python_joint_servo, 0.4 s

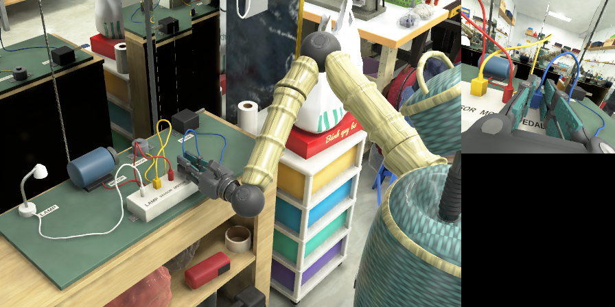R joints 117 36 50 133 11 106 123, 731 -172 95, 94 -34 1, -34 -94 0, 17. Torso joints 449. Base. Camera 95 990 1059, 32 -75 -58, -92 -40 1
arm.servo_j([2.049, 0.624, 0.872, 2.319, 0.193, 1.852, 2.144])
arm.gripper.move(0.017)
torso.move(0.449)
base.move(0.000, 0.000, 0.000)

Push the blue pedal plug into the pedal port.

arm.servo_j([2.031, 0.621, 0.867, 2.314, 0.195, 1.847, 2.150])
arm.gripper.move(0.000)
torso.move(0.448)
